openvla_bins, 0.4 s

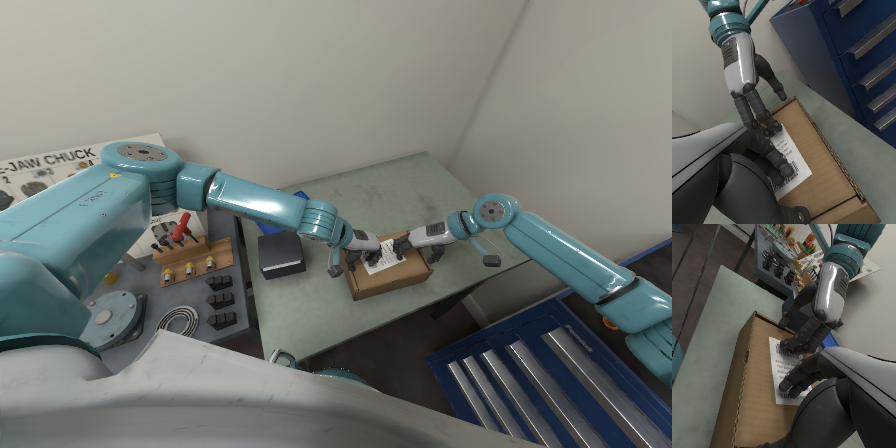R 212 90 595, 2 62 79, -97 -16 16, 65, tips 14 9 124, 21 86 125, 3 92 127. L 69 105 587, 1 68 74, -91 31 -27, 35, tips 15 -22 124, 21 -72 125, 4 -72 125. Base. Head 14 52. Camera 616, 0 -62 -79

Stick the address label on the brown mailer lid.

128 135 136 128 128 128 170 128 127 128 128 128 128 128 126 127 128 128 128 128 128 128 96 128 128 128 128 128 128 128 128 129 128 128 128 128 128
